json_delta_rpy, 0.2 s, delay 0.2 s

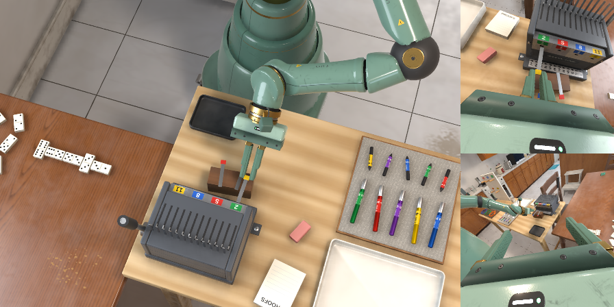R 379 -97 383, 27 90 -33, 95 -31 -9, 110. L 445 428 85, 65 43 -63, 55 -84 0, 11. Camera 785 836 1361, -24 -34 -91, -79 62 -2

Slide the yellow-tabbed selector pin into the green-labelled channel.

{"left": {"position": {"x": 2.9, "y": 1.7, "z": -0.9}, "grip": 0.00}}
